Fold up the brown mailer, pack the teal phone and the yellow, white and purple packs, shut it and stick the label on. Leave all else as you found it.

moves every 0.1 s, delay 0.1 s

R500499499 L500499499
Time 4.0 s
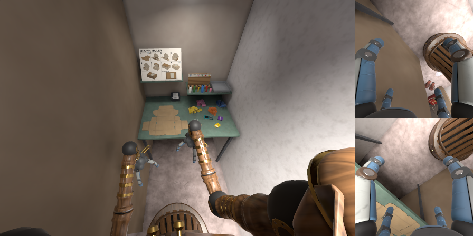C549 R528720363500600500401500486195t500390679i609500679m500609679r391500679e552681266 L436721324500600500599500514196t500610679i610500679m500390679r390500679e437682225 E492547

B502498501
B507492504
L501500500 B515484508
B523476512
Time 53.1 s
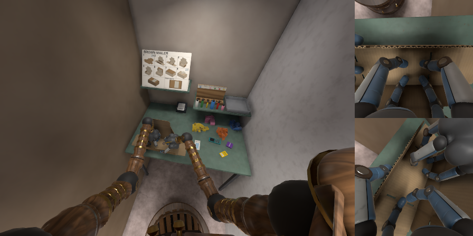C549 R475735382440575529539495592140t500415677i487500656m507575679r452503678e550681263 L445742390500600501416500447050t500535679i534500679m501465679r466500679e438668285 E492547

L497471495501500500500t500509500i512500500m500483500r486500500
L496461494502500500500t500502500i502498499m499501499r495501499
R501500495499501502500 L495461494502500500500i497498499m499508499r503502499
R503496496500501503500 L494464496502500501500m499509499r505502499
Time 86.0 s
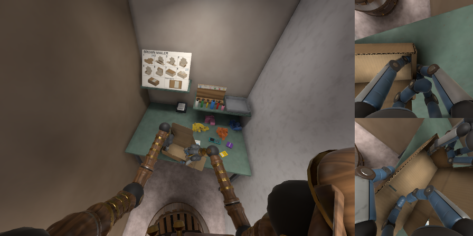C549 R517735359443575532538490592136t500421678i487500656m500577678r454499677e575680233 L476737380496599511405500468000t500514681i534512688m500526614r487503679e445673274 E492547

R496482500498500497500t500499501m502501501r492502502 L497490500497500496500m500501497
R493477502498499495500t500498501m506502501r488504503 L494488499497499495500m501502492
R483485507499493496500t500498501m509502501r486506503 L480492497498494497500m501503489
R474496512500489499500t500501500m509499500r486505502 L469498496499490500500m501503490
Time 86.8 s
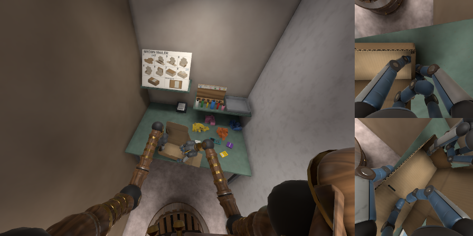C549 R509733362440576525528491596142t500419679i487500656m505580679r443503679e568682242 L467736378499600509409502458000t500514681i533513687m501528607r487503679e443674271 E492547

R502512497t500503501m490495500r507494500 Lm498496512
Rt500504501m488493500r504491502 L501504499500501501500i495504498m497495512
R497507499t500505501m488490500r501488502 Lm498495510
Rt500506501m492490500r493488503 Lm499496508
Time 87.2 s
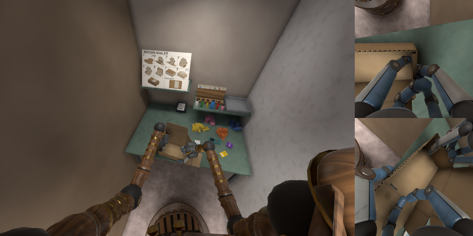C549 R510736363439575525527490596139t500419679i487500656m496578679r456500677e568682242 L466737379495599510409499458000t500515681i533513687m499525615r487503679e443674272 E492547

Rt500507500m498490500r484491503 Lm501497506
R498504499500501502500t500508500m505491500r483495503
Lt500509500i507488501m502501497r493500501
Lt500510500m503502495
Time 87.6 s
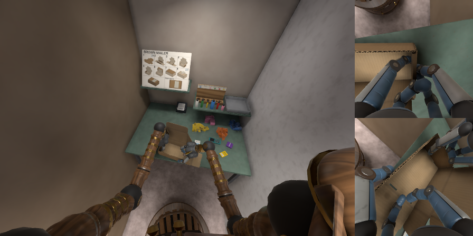C549 R510735363439575525527490596137t500419679i487500656m494576679r457497678e568682242 L466737379495599510409499458000t500515681i534512687m499525615r487503679e443674272 E492547

Rt500501500m511502500r487507502 Lt500510500i507488501m504503494r493500501
Rm512503500r487510502 Lt500511499i507488499r493500500
Rt500502499m512503499r486512502 Lt500510500i507488499m502500502r493500500
R498504500t500503499m508499499r484512502 Lt500506500i507493499m499497508r493500500
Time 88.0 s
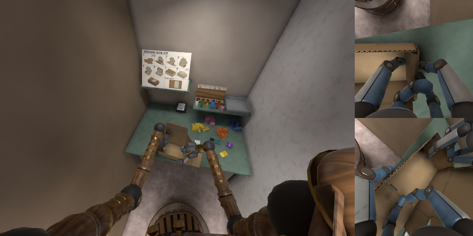C549 R509736362439575525528491596142t500419679i487500656m503581679r458500678e568682242 L467737379495599509409499458000t500529680i543494688m502528608r478503680e443674272 E492547

Rt500504499m502494500r483510503 Lt500501501i507503499m496495511r495500500
Rt500504500m495489500r483503503 Li507512499m495495511
Li507512499m494495512
Li507512498m495495512
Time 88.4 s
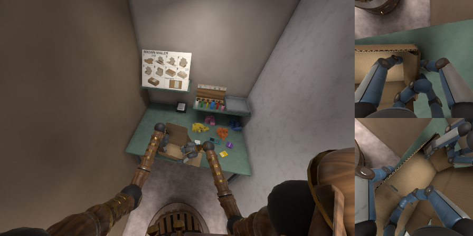C549 R509736363439575525528491595142t500420678i487500656m504582678r457506678e568682242 L467737379495599510409499458000t500532681i551497686m499526613r472503680e443674272 E492547

Li507512498
Rt500500501m495493501r488492502 Li503509498m499497510
Rt500501502m492489501r485488502 Li500505498m502498508
Rt500502502m490486501r484488503 L498502500m505499506
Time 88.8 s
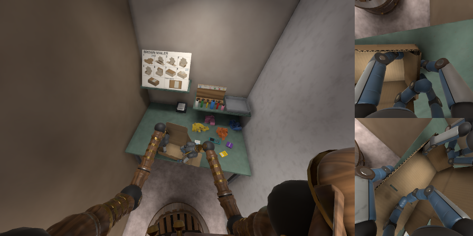C549 R509736363439575526528490595143t500418679i487500656m501581679r456504678e568682242 L467737379494599510409499458000t500532681i558509684m498525615r472503680e443674272 E492547

Rt500505502m492485500r483488503 L498494499498500497500
R499505496t500508501m496486500r483488503 L497485498498500494500
Rt500510499m502488499 L495476498498500492500m498501492
L495472496499500490500m496503488
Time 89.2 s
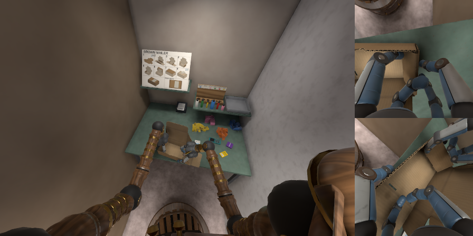C549 R509735363439575526527489596138t500418680i487500656m494576679r456498678e568682241 L466732378500600508409504458000t500532681i557509683m502524620r472503680e442674271 E492547

L494471494500500488500m495504486
L493473494500499488500i500502500m497503488
L496483496500500492500m500500499
L499494498t500499499m503498506r499499500
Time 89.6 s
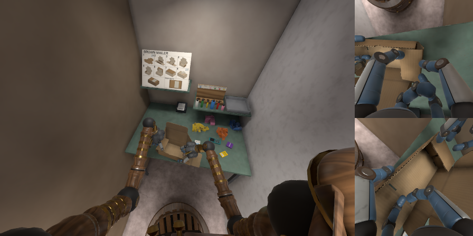C549 R509735363439575526528489596135t500420679i487500656m496575679r456498678e569682242 L464720376516598509412519457000t500532681i557511683m497528604r472503680e440675270 E492547

L500499500m503498509r499498500
Lt500498499
Lt500499499r499498500
Rt500501500m506497500r488504502 Lt500499499r499499499
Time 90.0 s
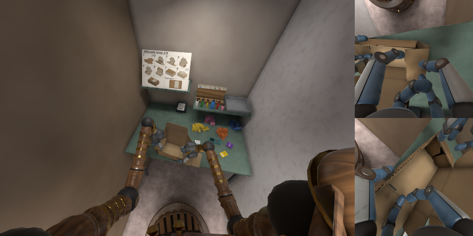C549 R509735363439575526528489596135t500420679i487500656m496575679r456497678e568682241 L464720376518598508412519458000t500531680i557511683m500526613r471501680e439675270 E492547

Rm509494499r485507502
Rm512492499r484509503
Rt500503500m512488499r483509503
Rt500505499m510485499
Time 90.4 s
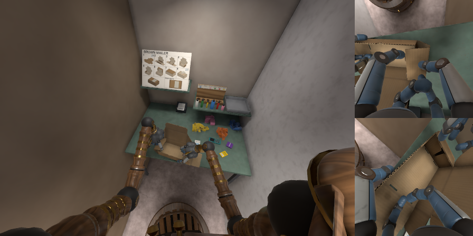C549 R509736363439575526529491595138t500419679i487500656m502577679r457502677e569682241 L465720376518598508412519458000t500530679i557511683m500526613r471501679e440675270 E492547

Rt500506499m506483499r483504503
hold
hold
hold
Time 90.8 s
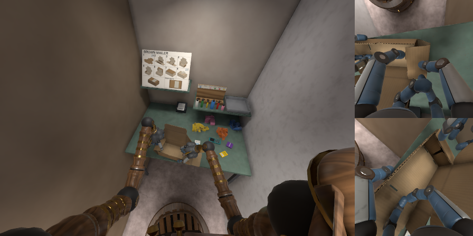C549 R509736362439575526529491595135t500420678i487500656m505574679r458504677e569682241 L465720376518598508412519458000t500530679i557511683m500526613r470501679e440675270 E492547

hold
Lt500495500i495489498r505499500
hold
Li495492498
Li495498497
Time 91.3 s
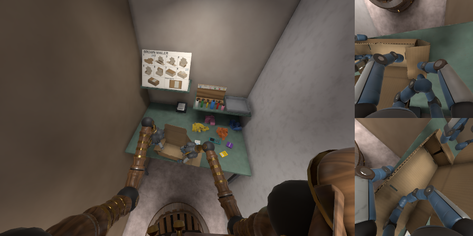C549 R509736362439575526529491595135t500420678i487500656m505574679r458504677e569682241 L465720376518598508412519458000t500526679i552501681m500526613r474500679e440675270 E492547

hold
hold
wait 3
L488496502498499492500
L475492505496498485500
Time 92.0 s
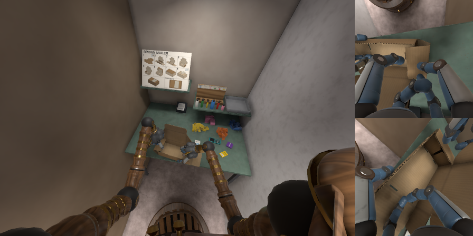C549 R509736363439575526529491595134t500420678i487500656m505574679r458504677e569682241 L464720376519598508412521458000t500525679i548501679m500526613r475500679e439675270 E492547

L469491506496498482500
L470492506496498482500m500499500
L473496505496498482500m500499501
L477503504496498482500
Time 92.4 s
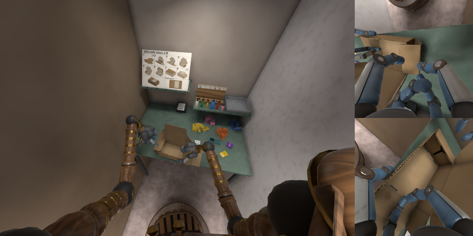C549 R509736362439575526529491595134t500420678i487500656m505574679r458504677e569682241 L453716379544590503421540453000t500525679i548501679m500526613r475500679e434673275 E492547

L483515503496498483500
L490525501497499484500
L503523498498499488500m500501500
L513514494499499493500
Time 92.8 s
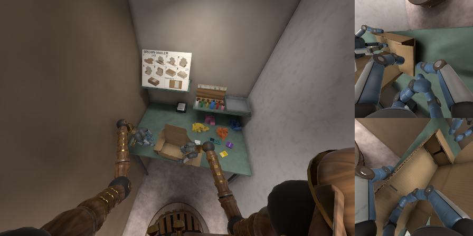C549 R509736362439575526529491595134t500420678i487500656m505574679r458504677e569682241 L447723380565576499435556448000t500525679i548501679m500525614r475500679e429670280 E492547

L522505492500499497500
L525498491501499500500
L527494491502500506500
L527495492503500512500
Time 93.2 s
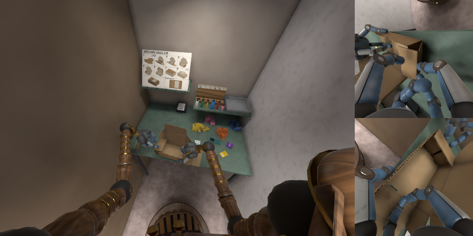C549 R509736362439575526529491595134t500420678i487500656m505574679r458504677e569682241 L457725377567574500437558448000t500523678i548501679m500526614r475500679e431672276 E492547

L521502496504501515500
L513509499503502517500t500505502
L510516501501502518500t500509504
L510521503500502517500t500510504m499498500
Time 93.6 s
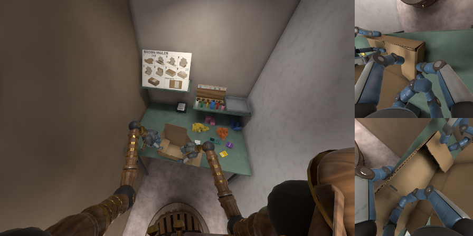C549 R509736363439575526529491595135t500420678i487500656m505574679r458504677e569682242 L463726376548588502424543452000t500525679i548501679m500527613r475500679e435675271 E492547

Rt500500502m492496499r485494503 L508523503499503515500t500505502m499497501
Rm488492498r483491503 L505525502497503514500t500499500i499499501m498496503
Rt500502503m488489499r483490503 L505518500499501515500t500495499m499497505r500500501
Rt500505502m491485499r483491503 L505507499503500516500t500495498i498500500m499499504
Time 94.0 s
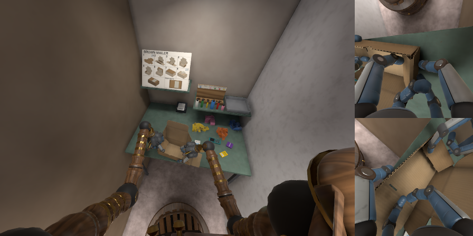C549 R509735363439575526529490595141t500417680i487500656m497578678r456499678e568682242 L465737377528596499415525454000t500530681i548499679m499524614r475500679e438674273 E492547

Rt500508500m497483499r483493503 L504502498505500516500i497501499m501501503
Rt500511498m505483499r483495503 L505503498505500516500t500498499i497502499m502502504
L505504498504500516500i499502499m504502504
Rt500503499m509496501r489503502 L505506497504500514500m505500505r500500499
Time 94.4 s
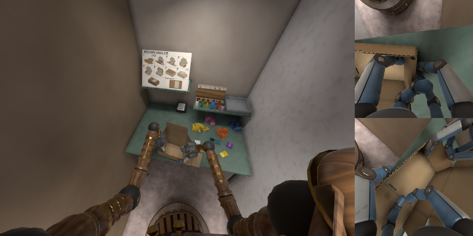C549 R509735363439575526528489595137t500418679i487500656m494575678r456498678e569682242 L466738377506600506411508455000t500525679i546500679m498528611r475500680e441675271 E492547

Rt500504499m512494500r485504502 L505508497504500511500i502500500m505497508
Rt500506499m512492500r483506503 L503510496503500509500i502499500m505495510
Rt500507499m512488499r483505503 L502509496i503498501m504495509
Rt500507500m511484499 L502507496500501502500i504499501
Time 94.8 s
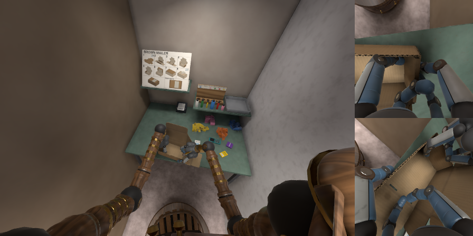C549 R509736363439575526529490595138t500419678i487500656m500577679r457501677e569682242 L466739378492599510411498455000t500525679i546500678m501530607r475500679e443675270 E492547

Rt500508501m510483499r483502503 L499502496499501499500i505500501m501495511
L498496497499500496500i504501501m499495513
L497493499498500493500i502503501m497496514
L496492500497500491500
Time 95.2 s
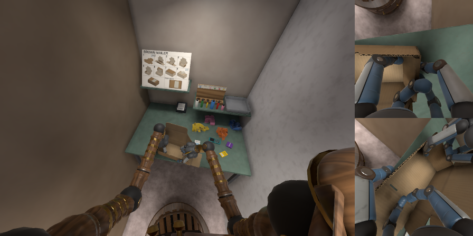C549 R509736363439575526530491595135t500420679i487500656m503575679r458502677e568682241 L466737377497600509411501455000t500525679i550499680m501527612r475500679e443675270 E492547

L497494500498500494500
Lt500498499i494500498m500500492
Lt500499499i491500496m501502489
Li489499496
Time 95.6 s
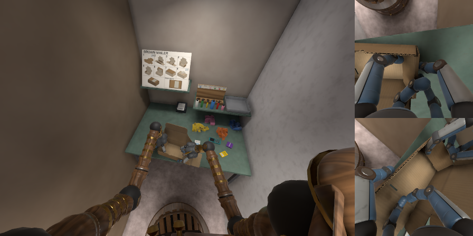C549 R509736363439575526529491595134t500421679i487500656m503574679r458502677e569682241 L466735377504600506411506455000t500525679i549500679m499525615r475500679e442675271 E492547

Li491499497m500501499
Lt500499500i496500500m500500503
Li503501502
Li508502504
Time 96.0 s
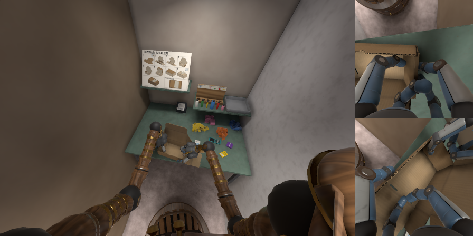C549 R509736363439575526529491595134t500421679i487500656m503574679r458502677e569682241 L466735377504600506411506455000t500524679i541499677m500526612r475500679e442675271 E492547

Lt500491501i493501501r507500500
Li493501501
Lt500490500i488500498r507500500
Lt500489498i486500495r507500499
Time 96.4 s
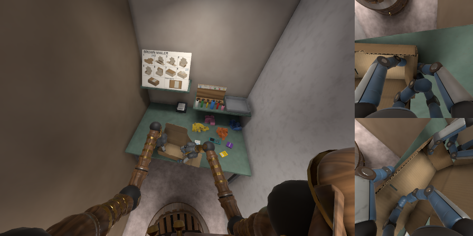C549 R509736363439575526529491595133t500421679i487500656m503574679r458502677e569682241 L465735377504600506411506455000t500519681i539500680m500526613r480500679e442675271 E492547

Lt500488497i484500493r507500499
Lt500485495i485501493r507500499
Lt500480491i487502494r507500499
Lt500475485i490502496r507500499
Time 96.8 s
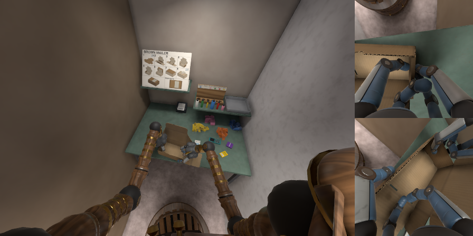C549 R510736363439575526530491595133t500421679i487500656m503574679r458502677e569682241 L465735377503600506411506455000t500513682i525499674m500526613r486500679e442675271 E492547

L503499499
Lt500494494r507501496
Lt500497495
Lt500499497
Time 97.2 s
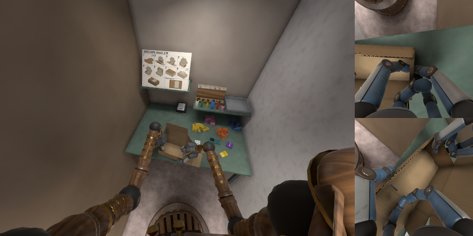C549 R510736363439575527530491595133t500422679i487500656m503574679r458503677e569682241 L465736377503600506411506455000t500511680i522499673m500526613r489500679e442675271 E492547

Lt500495496r508499495
Lt500488493r513497492
Lt500482489r515496491
L501498499
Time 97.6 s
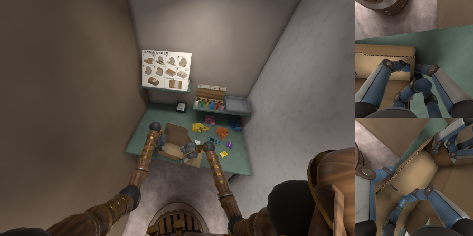C549 R510736363439575526530491595133t500422679i487500656m503574679r458503677e569682241 L465736377503600506411506455000t500512679i521500673m500526613r489501678e442675271 E492547

L502498499500500500500t500488493r507499497
L502499500501500502500t500485490r511501494
L502501500502501504500t500482489r513501493
L502503500502501505500t500478487r510501495
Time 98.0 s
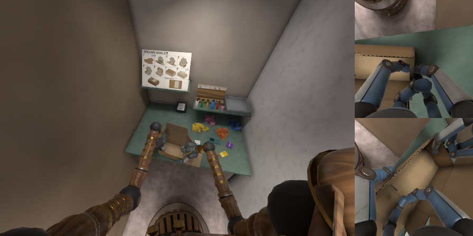C549 R510736363439575527530491595133t500422679i487500656m503574679r458503677e569682241 L465736377501600507411504455000t500510678i522498673m500526613r490499678e442675271 E492547

L502504499502500505500t500477485r507501497
L502505499501500504500t500477485r506502497
L503505500501501502500
L503504500
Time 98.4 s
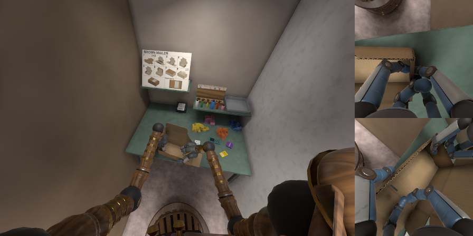C549 R510736363439575527530491595132t500422679i487500656m503574679r457503677e569682241 L464737378495599509411499455000t500506678i522496672m500526613r490496678e443675271 E492547

hold
hold
L505509505500503500500
L506514510500505501500
L505516507t500499498m500499501r505504497
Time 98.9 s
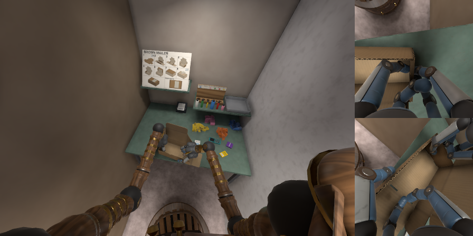C549 R510736363439575527530491595132t500423679i487500656m503575679r457503677e569682242 L464737379495599510410499456000t500506677i522496673m500527612r489496678e443675271 E492547

Rt500495500m496494499r484494503 L503518502500501502500t500502499m499498504
Rt500492499m494491499r483491503 L502519500t500504500m499496510
Rt500490499m493488499r483489503 L500519498t500499498m499496514
Rt500498500m496483500r483488503 L500517498498500502500t500492494m499496514
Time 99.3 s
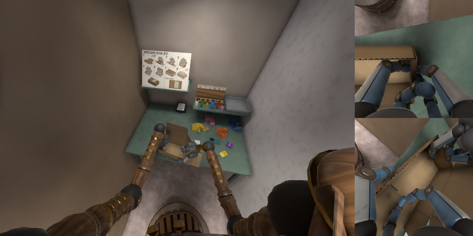C549 R509735364439575527530490595140t500419679i487500656m499579679r456501677e568682243 L466739382494599512409500459000t500511679i522498673m500529601r489500678e443674273 E492547

Rt500503500m499483499 L500517497498500503500t500490494m499496514r511499495
Rt500505501m503483500
hold
hold
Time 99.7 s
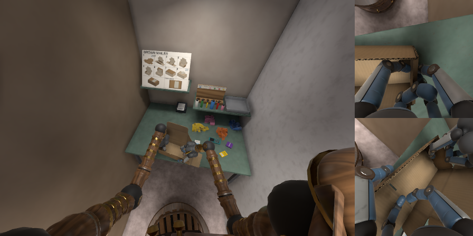C549 R509735364439574527528489595138t500418679i487500656m497576679r455497678e568682243 L466740382492599512409498459000t500511678i521498673m500530599r489500679e443674273 E492547

Lt500483490m501497514r509499495
L499511497t500478486r513499492
L499504497t500477485r515499491
L500501497500500503500t500477485m501497514r510500494
Rt500502499m504496499r489505502 L501500497502500506500t500477485m501497514r507501496
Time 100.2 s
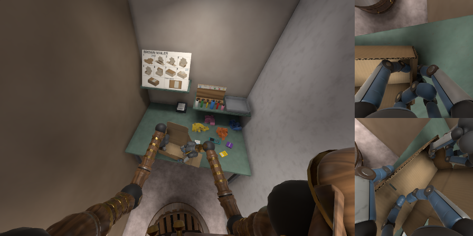C549 R510735364439574527528489595137t500419679i487500656m497575679r456496677e568682242 L466739381491599511409497459000t500509678i522497673m500529600r490499679e443674273 E492547

Rt500504499m506494499r484508503 L502503497502501505500t500477485m501497514r506503497
Rt500505499m508492499r483511503 L503509497501501503500
Rt500502500m509488499r483509503 L503514497
Rt500499500m510483499r483506503 L503517497
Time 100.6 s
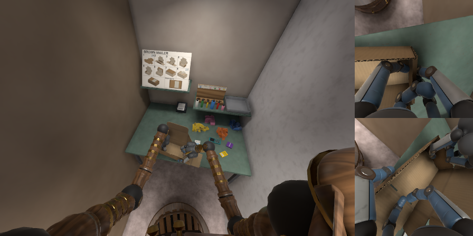C549 R510735363439575527529490595137t500422678i487500656m499579679r456502677e569682242 L465739381485598513409492458000t500505677i523495673m500530602r489496679e444674272 E492547

Rm510483499r483502503 L503518497500501502500t500498497m501496512r506504497
L503518497500500503500t500501499m502496514
L503517496500500503500t500503499
Lt500499497m504497514
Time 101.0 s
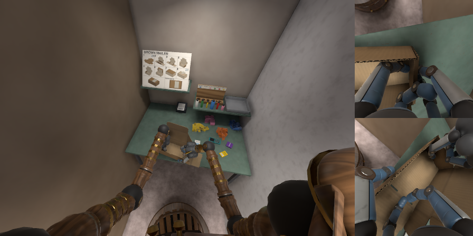C549 R510736364439575526530491595138t500421678i487500656m501579679r456503677e568682243 L466740382485598515409492458000t500509678i522496673m499531598r489498679e444674273 E492547

L500515496t500492494
Lt500487492m504497514r511500494
hold
L500510495
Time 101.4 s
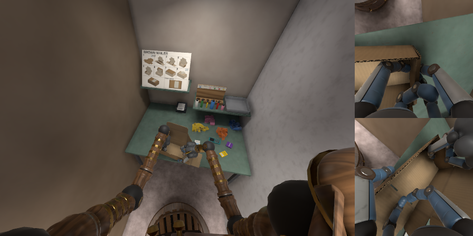C549 R509736364439575526530491595137t500421678i487500656m502578679r457503677e568682242 L466740382484598515409492459000t500511677i522498673m500531596r489500679e444674272 E492547

L499503496498500500500t500484491m501497514r505500497
L499497496498500498500t500477485
L499494496498500497500t500477485m500497514
L499493497498500497500t500477485m499497514
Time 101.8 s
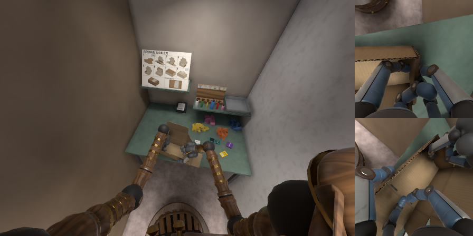C549 R510735363439575526530491595136t500421678i487500656m502577679r457502677e568682241 L466739380485598513409492459000t500509678i522497673m501531600r489499679e444674272 E492547

L500495496499500497500t500477485m498497514
L500498495m497496514
L500499495499501499500
L500499496
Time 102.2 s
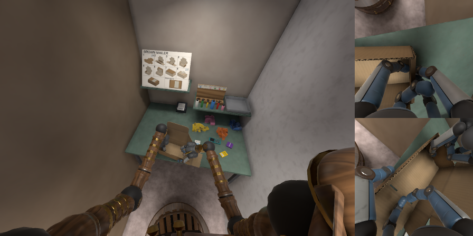C549 R510735363439575526530491595136t500421678i487500656m503576679r457502677e569682241 L465737379489599512409495458000t500506678i523495674m500529605r488496679e443675270 E492547

L501500497
hold
hold
Rt500490500m495495500r487497502
Rt500484499m493492500r483494503
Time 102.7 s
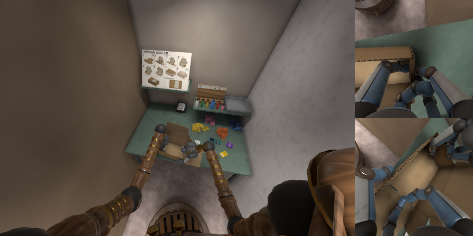C549 R510736363439575526530491595136t500420678i487500656m503576679r457502677e569682241 L465737378489599512409495459000t500506677i523495674m499529606r488496679e443675270 E492547

Rt500488499m491489500r483493503
Rt500499500m493485500r483492503
Rt500505501m495484500
Rt500506501m499483499r483495503
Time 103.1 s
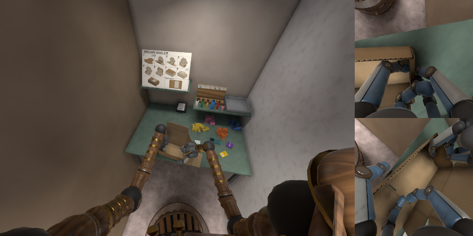C549 R510735363439575526529490595148t500407678i487500656m497575679r454499677e569682241 L465738378489599512409495459000t500505677i523495674m499529606r488496679e443675270 E492547

hold
hold
hold
Lt500501499i507500499m502496511
Lt500505500m503496512
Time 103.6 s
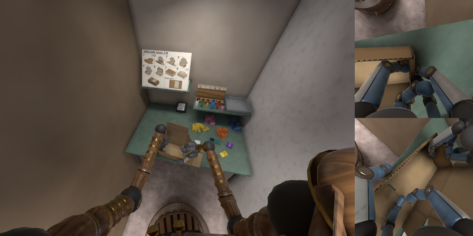C549 R510735363439575527529489595141t500413679i487500656m496573679r454497677e569682241 L465738378490599512409495459000t500506677i523495674m499529606r488496679e443675269 E492547

Lt500507501i507500499m504496513
Rt500501499m504500499r492504502 Lt500495496i507500499m504495512
Rm507500498r486507503 Lt500491495i507500500m502495511
Rt500499499m510498498r483509503 Lm500494508
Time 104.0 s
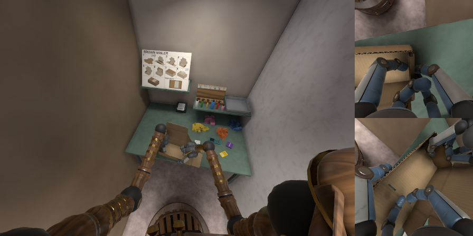C549 R509735363439575526528490595142t500413678i487500656m498575679r455499677e568682242 L465737378490599512409495459000t500510677i532495672m502527614r489498678e443675270 E492547

Rt500499500m509494498r483508503 Lt500494497i502500500m498495506
Rm508489499r483506503 Lt500496498m496495504
Rm504484500r483503503 Lt500498500m495497504
Lm496499503
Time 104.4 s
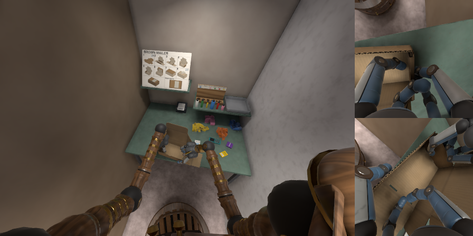C549 R509735363439575526529491595145t500412678i487500656m503577678r456502677e569682242 L465737379490599512409496459000t500508677i535495672m499524614r489497679e443675271 E492547

Lt500497499m498502502
Lm502504500
L501503499m505505498
L501507499i500500501m505504496
